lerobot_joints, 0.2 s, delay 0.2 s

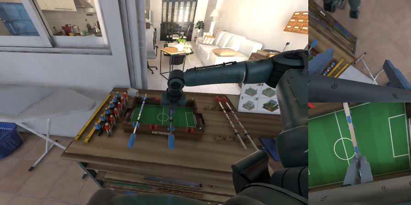R joints 108 54 -117 110 84 -74 -96, 468 -272 90, 18 -10 -98, -48 -88 0, 7. L joints 3 135 40 116 149 -97 46, 266 232 394, 0 0 -100, 0 100 0, 110. Torso joints 402. Base. Head -22 38. Camera 110 -32 483, 73 -30 -61, -37 -93 0
{"right_j1.pos": 108.0, "right_j2.pos": 54.4, "right_j3.pos": -117.0, "right_j4.pos": 110.1, "right_j5.pos": 83.7, "right_j6.pos": -73.5, "right_j7.pos": -95.7, "right_grip.pos": 6, "left_j1.pos": 2.7, "left_j2.pos": 135.3, "left_j3.pos": 39.9, "left_j4.pos": 115.9, "left_j5.pos": 149.0, "left_j6.pos": -97.3, "left_j7.pos": 46.4, "left_grip.pos": 100, "t1.pos": 402.0, "forward.pos": 0.0, "left.pos": 0.0, "turn_left.pos": 0.0, "pan.pos": -22.0, "tilt.pos": 37.9}

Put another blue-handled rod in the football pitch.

{"right_j1.pos": 107.3, "right_j2.pos": 54.8, "right_j3.pos": -117.1, "right_j4.pos": 109.8, "right_j5.pos": 83.6, "right_j6.pos": -73.1, "right_j7.pos": -96.2, "right_grip.pos": 0, "left_j1.pos": 2.7, "left_j2.pos": 135.3, "left_j3.pos": 39.9, "left_j4.pos": 116.0, "left_j5.pos": 149.0, "left_j6.pos": -97.3, "left_j7.pos": 46.4, "left_grip.pos": 100, "t1.pos": 402.0, "forward.pos": -0.2, "left.pos": 0.1, "turn_left.pos": 0.0, "pan.pos": -21.9, "tilt.pos": 37.9}
